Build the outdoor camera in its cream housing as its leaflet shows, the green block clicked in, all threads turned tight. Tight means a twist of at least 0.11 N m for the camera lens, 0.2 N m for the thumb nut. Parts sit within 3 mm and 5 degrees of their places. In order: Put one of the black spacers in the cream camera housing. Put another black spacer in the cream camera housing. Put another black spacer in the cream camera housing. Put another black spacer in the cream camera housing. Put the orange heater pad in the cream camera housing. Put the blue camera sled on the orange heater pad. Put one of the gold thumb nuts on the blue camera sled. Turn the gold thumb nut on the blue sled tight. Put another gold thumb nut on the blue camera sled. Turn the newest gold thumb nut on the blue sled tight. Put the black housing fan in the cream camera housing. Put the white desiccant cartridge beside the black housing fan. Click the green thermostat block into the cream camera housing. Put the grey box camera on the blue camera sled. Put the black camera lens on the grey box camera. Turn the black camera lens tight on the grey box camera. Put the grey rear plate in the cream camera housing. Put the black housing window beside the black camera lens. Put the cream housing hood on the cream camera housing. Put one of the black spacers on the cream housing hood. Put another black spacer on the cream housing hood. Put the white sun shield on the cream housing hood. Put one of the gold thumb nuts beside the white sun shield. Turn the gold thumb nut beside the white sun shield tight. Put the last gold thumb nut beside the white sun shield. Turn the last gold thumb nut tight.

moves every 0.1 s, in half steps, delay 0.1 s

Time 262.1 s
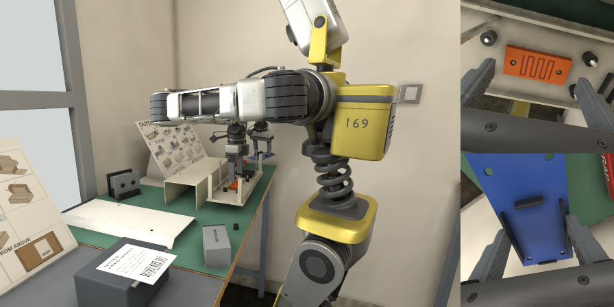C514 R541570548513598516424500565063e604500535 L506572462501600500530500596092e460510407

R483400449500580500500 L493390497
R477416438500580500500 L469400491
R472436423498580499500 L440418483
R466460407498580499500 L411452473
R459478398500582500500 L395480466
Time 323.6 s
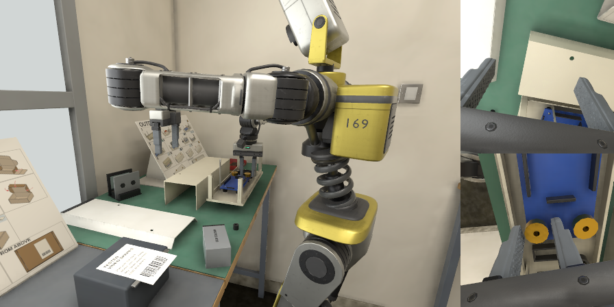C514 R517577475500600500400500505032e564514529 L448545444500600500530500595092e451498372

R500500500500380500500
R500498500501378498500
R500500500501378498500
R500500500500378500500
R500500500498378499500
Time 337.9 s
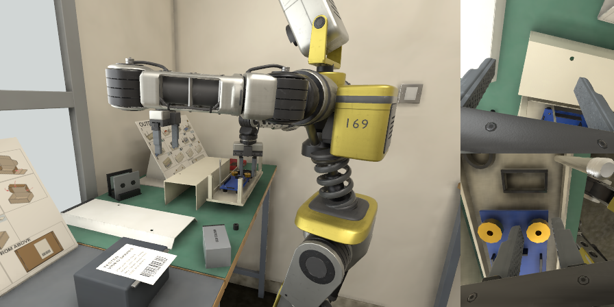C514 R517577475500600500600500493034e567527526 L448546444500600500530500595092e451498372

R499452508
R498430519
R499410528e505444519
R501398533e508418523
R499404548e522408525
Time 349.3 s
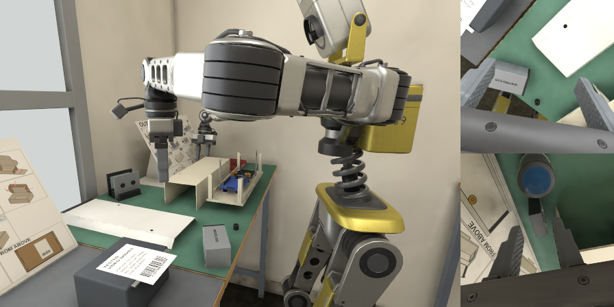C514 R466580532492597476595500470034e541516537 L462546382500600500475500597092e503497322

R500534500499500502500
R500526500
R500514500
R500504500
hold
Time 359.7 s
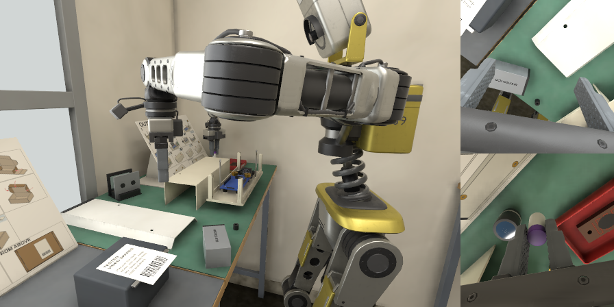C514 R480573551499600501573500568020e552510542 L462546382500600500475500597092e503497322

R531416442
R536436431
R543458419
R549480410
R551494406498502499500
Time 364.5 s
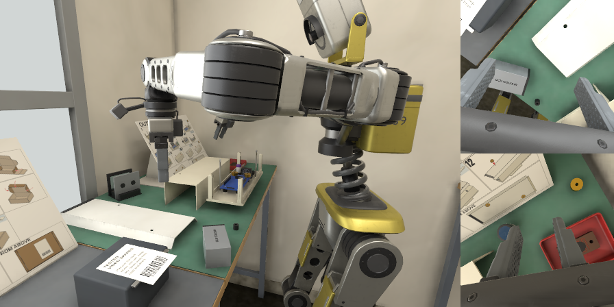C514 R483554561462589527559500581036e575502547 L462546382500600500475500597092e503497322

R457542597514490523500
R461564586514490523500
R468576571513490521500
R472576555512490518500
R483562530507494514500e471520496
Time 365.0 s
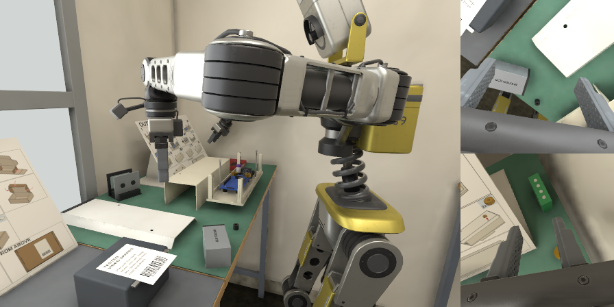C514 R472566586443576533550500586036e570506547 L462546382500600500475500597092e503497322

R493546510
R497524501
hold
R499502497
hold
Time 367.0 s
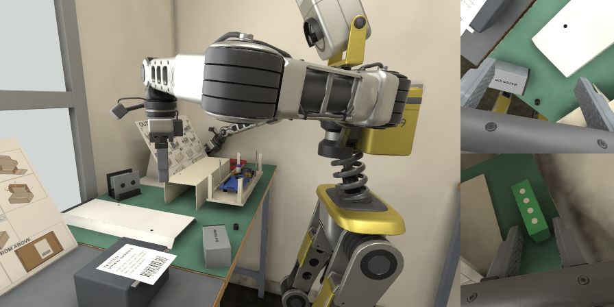C514 R461587595438571533547500588025e551521540 L462546382500600500475500597092e503498322

hold
hold
hold
R508488497
R516476494
R528468486
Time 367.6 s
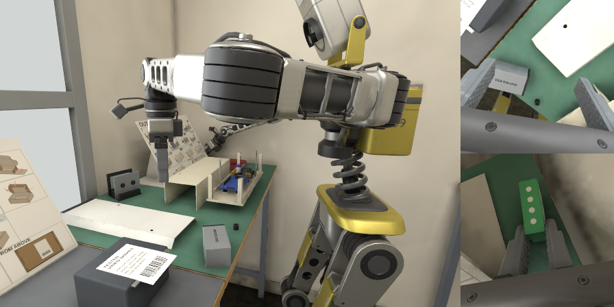C514 R461586595438571533547500588019e552521541 L462546382500600500475500597092e503498322

R541474476
R556484470
R562492466500500500500
R565496465
R565496465
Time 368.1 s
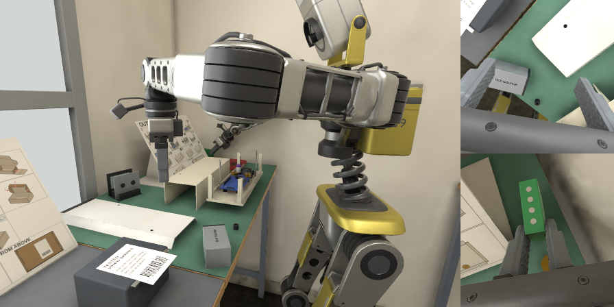C514 R475581588438571534547500588019e567511546 L462546382500600500475500597092e503498322

R567494465500502500500
R570488469500504500500
R580476471500508500500
R578466470500514500500
R523474457499516502500
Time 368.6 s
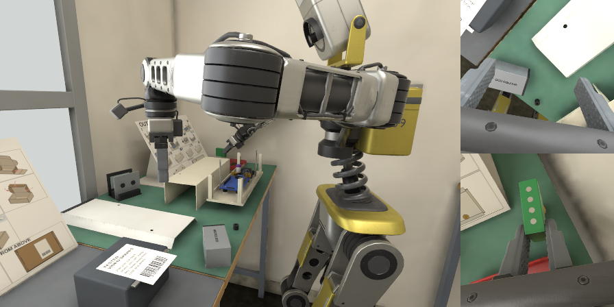C514 R494577579440571537551499586019e584500546 L462546382500600500475500597092e503498322

R458490445500516500500
R432516449500514500500
R446532464500510500500
R473536482
R492532494
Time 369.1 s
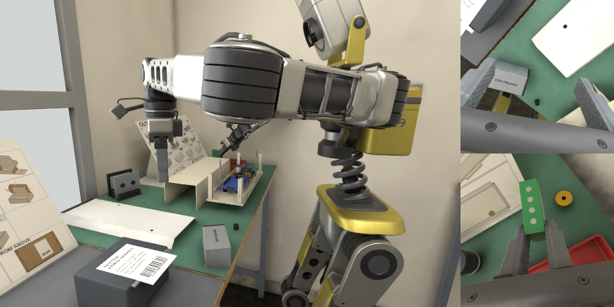C514 R487578569444571543560499580019e580503547 L462546382500600500475500597092e503498322

R500520500
hold
hold
hold
R502508501499498502500
R502518501499496502500
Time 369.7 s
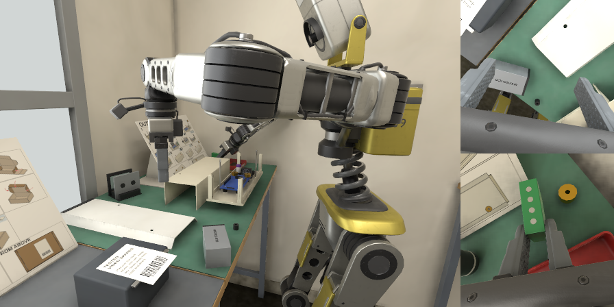C514 R486583568444571543561499579019e577505547 L462546382500600500475500597092e503498322

R502522501
R500520500
R500512500
hold
hold
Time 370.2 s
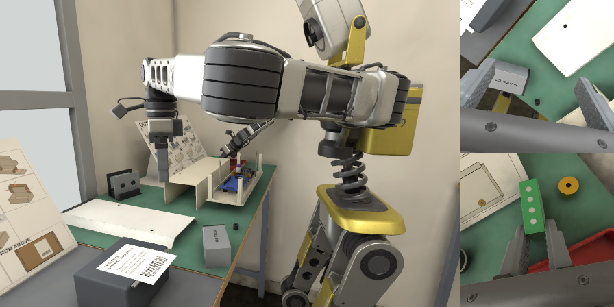C514 R486587568443571542559500581019e576507547 L462546382500600500474500597092e503498322

R500500500500500500510
R500500500500500500509
hold
hold
R500498500
R500486500
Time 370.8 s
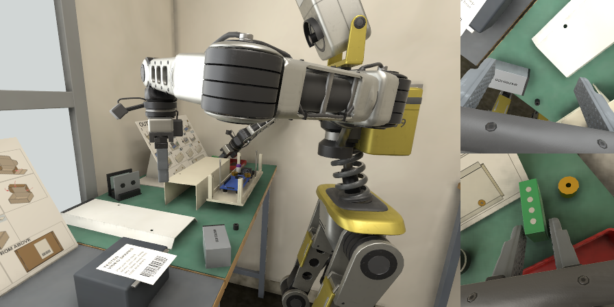C514 R486587568443571542559500581028e576507547 L462546382500600500474500597092e503498322

R500472500
R500458500496500494500
R499452502490502487500
R499456502482502475500
R501462503475502467500
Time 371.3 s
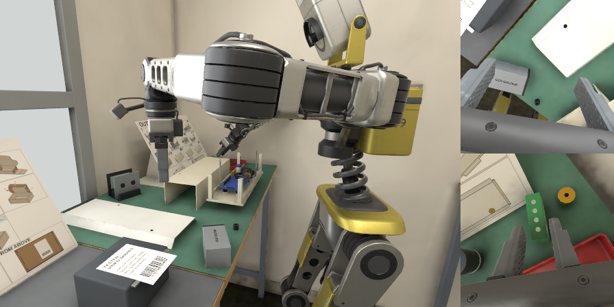C514 R486578568448576539560500580028e579504547 L462546382500600500475500597092e503498322

R500462500471500461508
R497458501466500453500
R492458503459500448500e407520493
R485476504463500454500
R480494511472500464500
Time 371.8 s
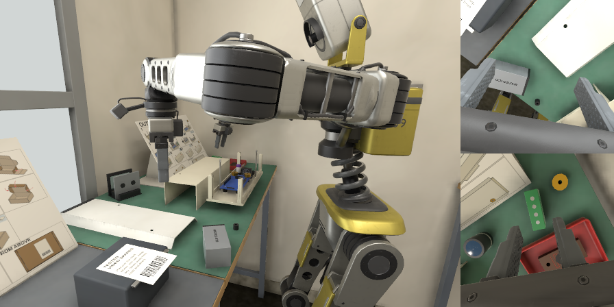C514 R485567570483598512561501579036e567507546 L462546382500600500475500597092e503498322

R486510512479502472500
R492520508489502485500
R498524504
hold
hold
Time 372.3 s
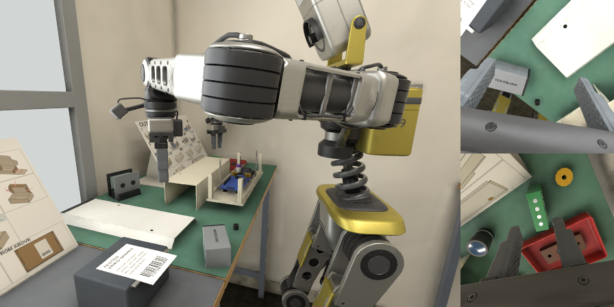C514 R482571571500600500561500579036e547510541 L462546382500600500475500597092e503498322

hold
R501514503
R501528503
R499542502
R499550502
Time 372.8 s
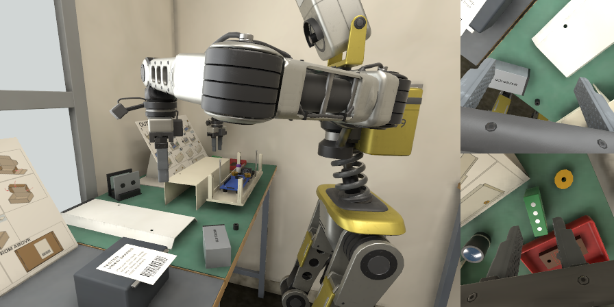C514 R482575571500600500561500579036e547511541 L462546382500600500475500597092e503498322

R500552500501498498500
R500546500
R500536500500500500500
R500526500
R500514500
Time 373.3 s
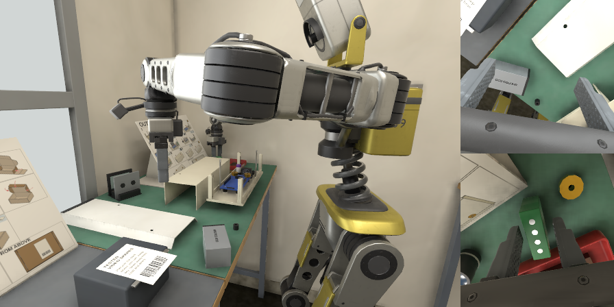C514 R482587572500600500561500579036e544516539 L462546382500600500475500597092e503498322

hold
hold
R500500500500500500474
hold
hold
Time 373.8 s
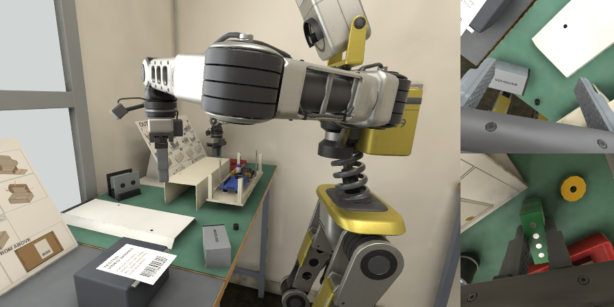C514 R482588571500600500561500579019e544517538 L462546382500600500474500597092e503498322

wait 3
R500484500 L509506499501488498500
R502464496 L519512497502474496500
R507436488500496500500 L534522493503456493500
R513414479500492500500 L546530489507440490480
R515400474500490500500 L554536490509428489500
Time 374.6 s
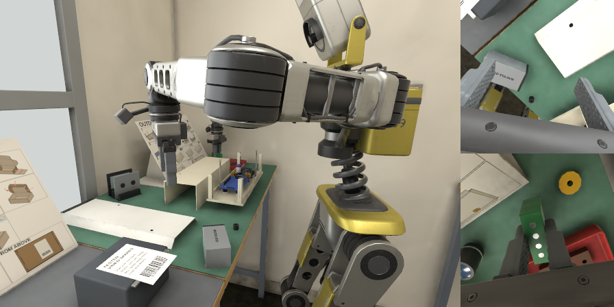C514 R482581570500600500560500580019e547514540 L466548381502600501458500591092e504499320

R516394468500490500500 L557538489509422489500
R520396458500488500500 L558540492509420489500
R527404446498488499500 L556540491510420491500
R539426430498488499500 L554540490513420495500
R546450413498488499500 L551538492514420497500
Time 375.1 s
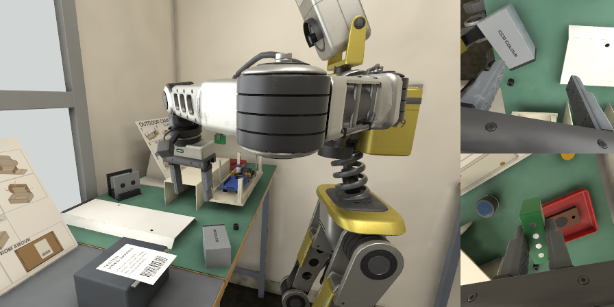C514 R488554561500600501552499586019e558506545 L481558379506599514409500542072e514505308

R552474405498488499500 L549536493514426497500e558506455
R554490399498488499500 L542534494512436498500
R555500397498488499500 L526534496507460499500
R553502396498490499500 L512532498503482499500
R553502396498490499500 L501520498
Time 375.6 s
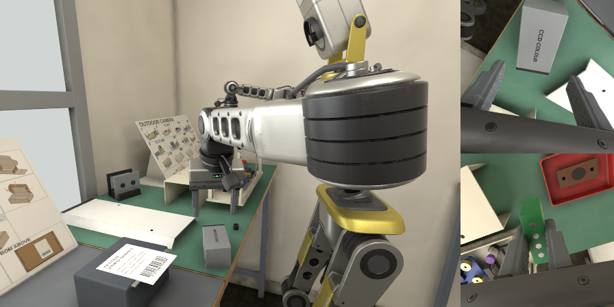C514 R501547536499600501542499591019e572502547 L492568377495597525401500484072e527508298

R554504395498490499500
R554506395496488498500
R551516400496488498500 L500500500
R540548421498492499500
R528580445498494499500
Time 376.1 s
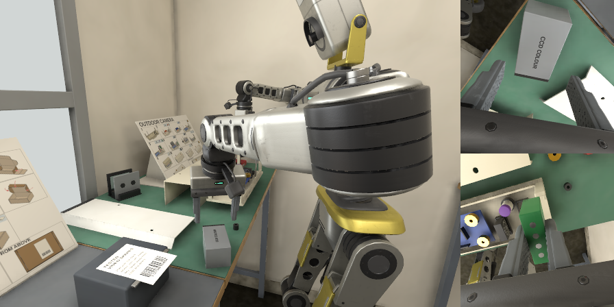C514 R515548509499600501532499595019e576501547 L492571376495597525402500482072e527509298

R514596471
R505594489
R501572498
R500546500
R500520500
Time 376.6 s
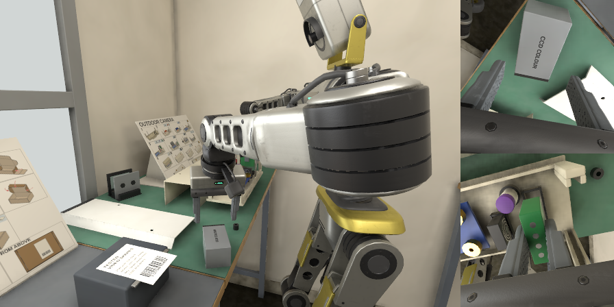C514 R519570502500600500530500595019e574504547 L492571377495597525402500482072e527509298

hold
hold
R500508500 L500514500
R500518500501498498500 L503530499
R500524500 L503546499
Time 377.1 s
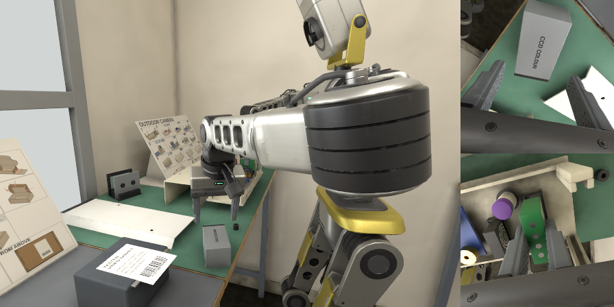C514 R519573502500600500530500595019e574505547 L492572377495597525402500482072e527509298

R500520500500500500500 L501554498500502500500
R500512500 L501554498
R500504500 L500546500
L500538500
L500532500
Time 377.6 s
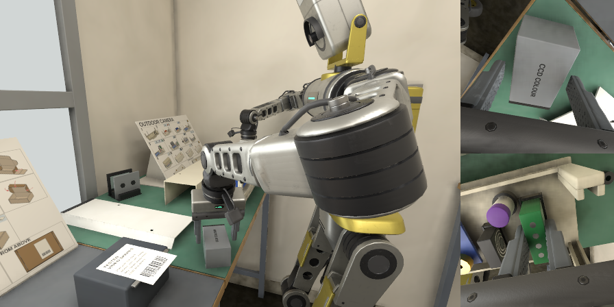C514 R519577502500600500530500596019e573506547 L492585376496597525401500483072e526514300

L500518500
hold
hold
L500498500500500500474
hold
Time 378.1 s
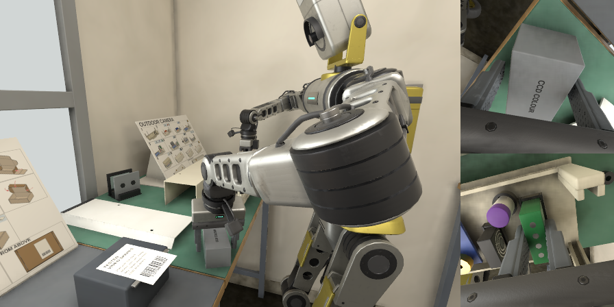C514 R519577502500600500529500596019e573506547 L493589376495597525401500483072e526516300

hold
L499500502
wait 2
R500510500
R500516500
R500522500
R502526501
R502526501
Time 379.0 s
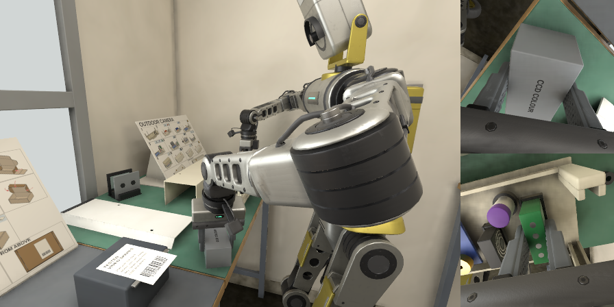C514 R519577502500600501530499596019e573506547 L493589376495597525401500483056e526516300

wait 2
R502516501
R502508501
R500500500
R500492500
hold
